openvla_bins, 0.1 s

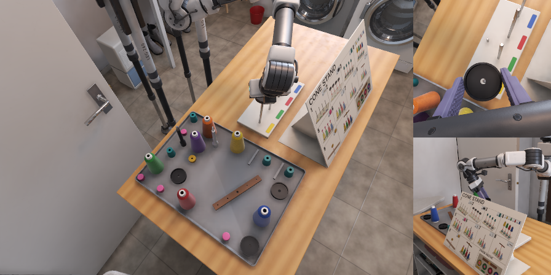R 188 -143 789, 9 0 100, 99 -6 -9, 57. Base. Camera 820, -11 -50 -86

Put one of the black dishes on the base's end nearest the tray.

128 128 128 128 128 128 109 128 128 128
